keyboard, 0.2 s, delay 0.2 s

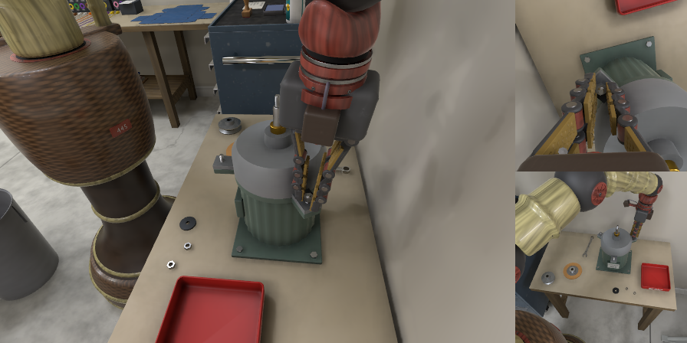R 58 289 282, -4 99 10, -95 -7 31, 12. Camera 1191, -4 66 75, 100 6 0

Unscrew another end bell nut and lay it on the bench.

> f1 s1 z15
